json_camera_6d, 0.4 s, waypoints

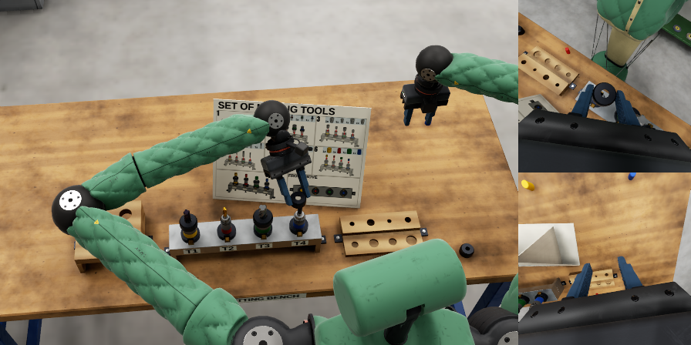R 418 -141 1775, 0 57 82, 99 -11 8, 47. L 95 60 1672, 31 91 28, -89 38 -26, 40. Base. Camera 2426, 0 -57 -82
{"right": {"position": [0.418, -0.141, 1.775], "rotation": [-0.135, -0.814, 0.565, 0.991, -0.111, 0.077], "gripper": 0.047}, "left": {"position": [0.095, 0.060, 1.672], "rotation": [0.346, 0.163, -0.924, -0.886, 0.381, -0.265], "gripper": 0.040}, "base": [0.000, 0.000, 0.000]}

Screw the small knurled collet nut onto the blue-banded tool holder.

{"right": {"position": [0.417, -0.141, 1.774], "rotation": [-0.135, -0.814, 0.565, 0.991, -0.111, 0.077], "gripper": 0.047}, "left": {"position": [0.101, 0.075, 1.686], "rotation": [0.338, 0.158, -0.928, -0.891, 0.372, -0.261], "gripper": 0.030}, "base": [0.000, 0.000, -0.001]}
